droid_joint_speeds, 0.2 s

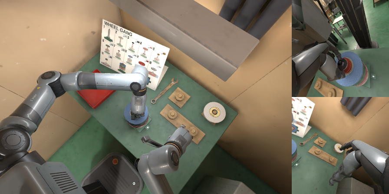R joints 29 42 -41 134 21 -99 63, 494 -99 311, 1 1 -100, 100 0 1, 71, tips 17 -13 122, 29 105 124, 6 44 75, -13 40 66. L joints 43 47 -46 98 100 -93 -86, 475 129 190, 0 1 -100, 73 69 1, 7, tips 17 -29 108, 25 -62 110, 6 -44 75, -13 -40 67. Torso joints 810. Base. Camera 352 -91 1076, 22 26 -94, 72 -69 -2

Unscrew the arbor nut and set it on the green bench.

[-0.01, 0.01, 0.01, 0.00, 0.01, 0.01, -0.01, 0.26, 0.000, 0.000, 0.000, 0.000, 0.000, 0.000, 0.000, 0.000, 0.000, 0.000, 0.000, 0.000, 0.01, -0.01, -0.01, -0.01, 0.00, 0.00, 0.01, 1.00, 0.005, -0.037, -0.014, 0.000, 0.029, -0.018, 0.000, 0.000, -0.016, 0.001, 0.001, -0.013, 0.000, 0.000, 0.000, 0.00]
